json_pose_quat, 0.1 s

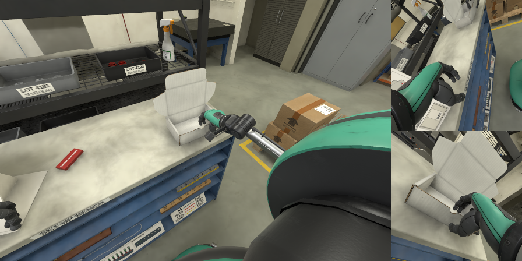R 464 -356 248, 37 -3 -93, 92 -6 38, 37, tips 15 20 125, 24 73 125, 6 73 126, -10 40 66, -21 39 60. L 357 241 328, 0 0 -100, -65 76 0, 37, tips 15 -21 125, 24 -73 125, 6 -73 125, -10 -40 66, -22 -39 59. Base. Head -33 42. Camera 93 -46 702, 59 -41 -70, -55 -84 3
{"right": {"position": [0.464, -0.356, 0.248], "rotation": [0.141, 0.716, 0.671, 0.129], "gripper": 0.037, "thumb": [0.015, 0.020, 0.125], "index": [0.024, 0.073, 0.125], "middle": [0.006, 0.073, 0.126], "ring": [-0.010, 0.040, 0.066], "little": [-0.021, 0.039, 0.060]}, "left": {"position": [0.357, 0.241, 0.328], "rotation": [0.001, 0.344, -0.939, -0.002], "gripper": 0.037, "thumb": [0.015, -0.021, 0.125], "index": [0.024, -0.073, 0.125], "middle": [0.006, -0.073, 0.125], "ring": [-0.010, -0.040, 0.066], "little": [-0.022, -0.039, 0.059]}, "base": [0.000, 0.000, 0.000], "head": [-0.581, 0.733]}

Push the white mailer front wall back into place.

{"right": {"gripper": 0.027, "thumb": [0.015, 0.026, 0.124], "index": [0.024, 0.070, 0.126], "middle": [0.006, 0.067, 0.126], "ring": [-0.011, 0.040, 0.066]}, "left": {"thumb": [0.015, -0.021, 0.124], "index": [0.024, -0.074, 0.126], "ring": [-0.010, -0.040, 0.067], "little": [-0.021, -0.039, 0.059]}, "head": [-0.580, 0.733]}
